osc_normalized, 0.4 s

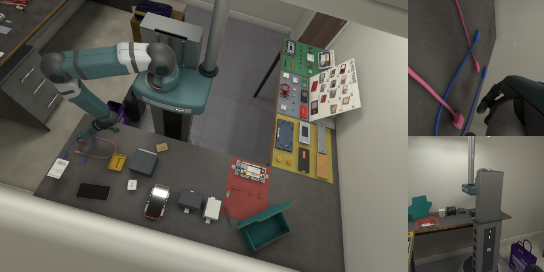R 225 -413 27, -27 -65 -71, 93 -38 0, 20, tips 16 22 107, 17 71 108, 6 43 74. Base. Camera 591 208 1102, -45 2 -89, -22 97 14

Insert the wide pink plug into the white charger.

[-0.013, 0.011, -0.148, 0.000, 0.000, 0.000, 0.59, 0.000, 0.000, 0.000, 0.000, 0.000, 0.000, 0.000, 0.000, 0.000, 0.000, 0.000, 0.000]
